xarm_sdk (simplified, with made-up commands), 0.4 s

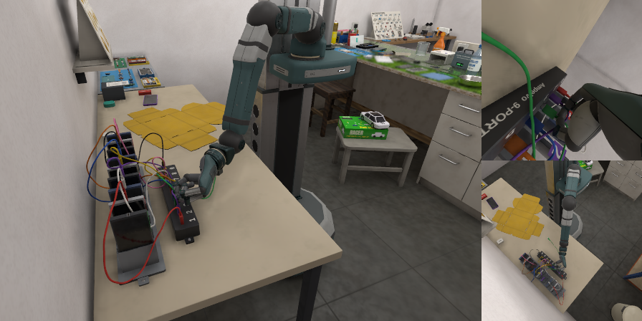R 438 -626 81, -7 -98 -20, 99 -5 -10, 0, tips 17 39 108, 19 51 109, 7 45 62. Base. Camera 1079 -699 556, -79 33 -51, 38 92 0
arm.set_servo_cartesian([438.5, -626.1, 80.6, -154.7, 77.0, 111.8])
arm.set_gripper_position(0)
arm.move_thumb(17.1, 39.2, 107.9)
arm.move_index(19.1, 51.2, 108.7)
arm.move_middle(6.8, 45.3, 62.3)
base.move(0.0, 0.0, 0.0)

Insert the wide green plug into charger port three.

arm.set_servo_cartesian([436.6, -624.3, 66.3, -154.5, 76.9, 111.9])
arm.move_thumb(23.1, 69.2, 81.9)
arm.move_index(26.1, 24.2, 81.7)
arm.move_middle(6.7, 45.3, 61.7)
